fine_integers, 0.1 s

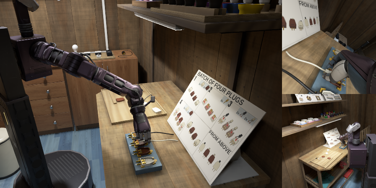R 179 -760 42, 14 -6 -99, -56 -83 -3, 8, tips 13 25 105, 13 54 105, 5 37 60, -8 35 53, -18 33 49. Base. Camera -349 -1250 587, 64 64 -42, 70 -72 -2
17865,-76017,4180,29790,-9206,2434,817,1285,2483,10464,1287,5373,10546,524,3747,6000,-825,3539,5310,-1754,3260,4862,0,0,0

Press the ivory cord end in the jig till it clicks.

17793,-76067,4901,29791,-9206,2448,786,1291,2443,10468,1299,5380,10499,550,3717,6168,-827,3454,5403,-1728,3269,4971,-8,-3,0
